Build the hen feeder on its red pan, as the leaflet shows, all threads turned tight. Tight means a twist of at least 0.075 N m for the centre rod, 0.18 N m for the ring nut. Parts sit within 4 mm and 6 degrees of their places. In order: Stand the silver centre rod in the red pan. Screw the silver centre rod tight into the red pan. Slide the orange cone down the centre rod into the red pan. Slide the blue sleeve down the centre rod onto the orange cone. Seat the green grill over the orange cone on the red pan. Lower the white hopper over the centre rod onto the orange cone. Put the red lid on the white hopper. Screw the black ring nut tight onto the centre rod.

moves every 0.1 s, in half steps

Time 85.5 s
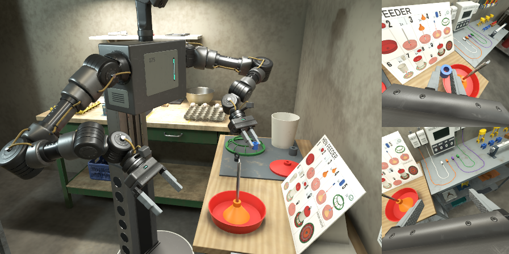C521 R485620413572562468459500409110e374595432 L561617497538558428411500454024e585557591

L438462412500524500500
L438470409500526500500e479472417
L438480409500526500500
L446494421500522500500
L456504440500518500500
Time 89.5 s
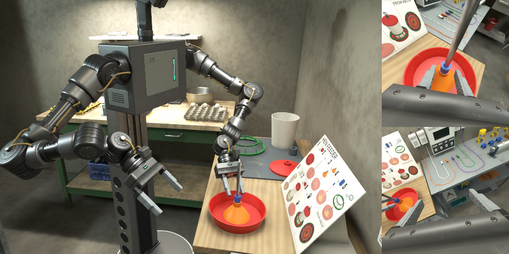C521 R485620413572562468459500409110e374595432 L541656475518558421403500478045e569585571

L500458590500496500500
L514472602501492502500e529506595
L532486612503486501500e519518610
L543498615502482499500e508528622
L549500616500480500500e498528626
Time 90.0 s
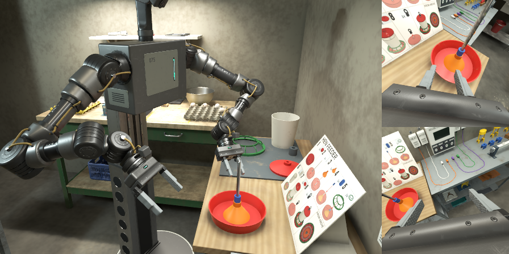C521 R485620413572562468459500409110e374595432 L547651502526559424405500468045e576585594

L549502616500480500500
L549500616500480500500
L547500617502478499500
L545502618501476502500
L542502620501476502500e475500600
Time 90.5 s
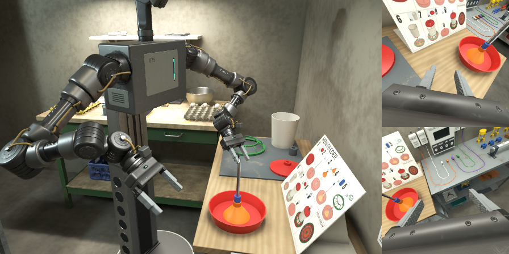C521 R485620413572562468459500409110e374595432 L558651532539560431413499450045e572588624

L539500622500472500500e470500596
L533500621502470499497e463506589
L529500621502468499500
L526500621500466500500
L523500624500464500500e439510588
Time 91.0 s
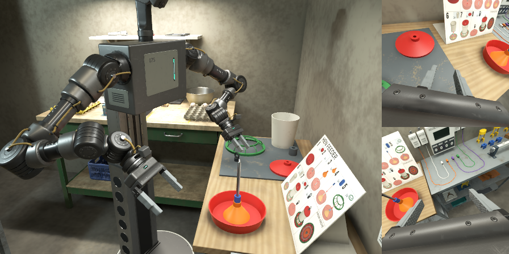C521 R485620413572562468459500409110e374595432 L566651563556561444430500429042e563588647

L520502622500462500496e430512588
L515502625500460500500e424512583
L511500623502458499497e429512571
L509500620503458501500e431508560
L505500614501458502497e427502560
